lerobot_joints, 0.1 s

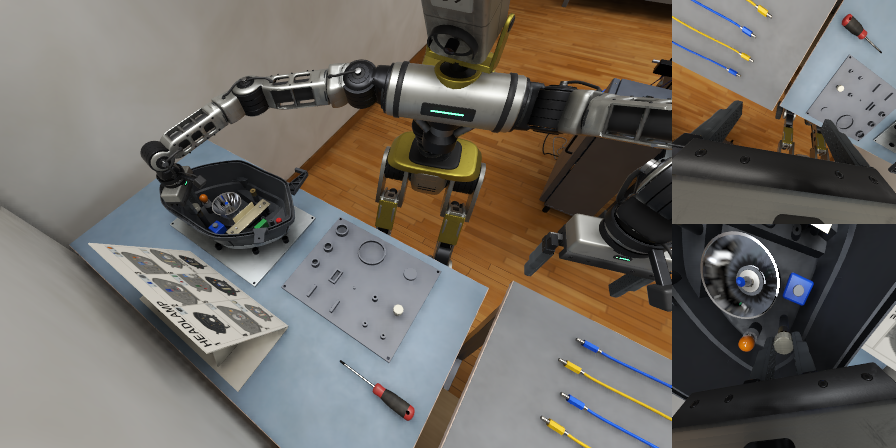R joints 64 78 -69 52 -92 84 -134, 367 -659 111, 0 0 -100, 96 29 0, 23. L joints 124 44 -103 87 -66 102 -138, 459 240 366, 0 0 -100, 0 -100 0, 110. Torso joints 394. Base. Camera 763 -15 836, -52 -23 -82, -32 94 -7
{"right_j1.pos": 63.9, "right_j2.pos": 78.5, "right_j3.pos": -68.5, "right_j4.pos": 52.1, "right_j5.pos": -91.6, "right_j6.pos": 83.8, "right_j7.pos": -134.2, "right_grip.pos": 21, "left_j1.pos": 124.3, "left_j2.pos": 44.0, "left_j3.pos": -103.1, "left_j4.pos": 86.7, "left_j5.pos": -66.3, "left_j6.pos": 102.5, "left_j7.pos": -137.5, "left_grip.pos": 100, "t1.pos": 394.4, "forward.pos": 0.0, "left.pos": 0.0, "turn_left.pos": 0.0}

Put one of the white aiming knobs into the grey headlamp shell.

{"right_j1.pos": 63.3, "right_j2.pos": 78.3, "right_j3.pos": -68.7, "right_j4.pos": 51.9, "right_j5.pos": -91.2, "right_j6.pos": 83.1, "right_j7.pos": -134.3, "right_grip.pos": 0, "left_j1.pos": 124.3, "left_j2.pos": 44.0, "left_j3.pos": -103.1, "left_j4.pos": 86.7, "left_j5.pos": -66.3, "left_j6.pos": 102.5, "left_j7.pos": -137.5, "left_grip.pos": 100, "t1.pos": 394.3, "forward.pos": 0.0, "left.pos": 0.0, "turn_left.pos": 0.0}
